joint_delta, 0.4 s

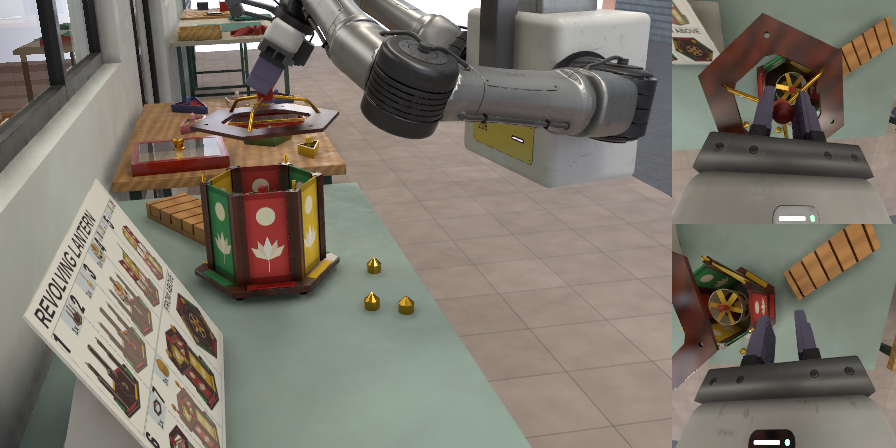R joints 139 54 -121 128 -92 71 72, 466 -240 321, 52 -1 -85, -1 -100 0, 27. L joints 99 16 -70 103 -107 97 65, 515 -27 356, 51 -18 -84, -32 -95 0, 25. Torso joints 225. Base. Camera 768 1149 548, -28 -90 -35, -95 31 -3

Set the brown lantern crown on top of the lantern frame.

R500500500500500499500500 L447464467482455425438475 B500500500
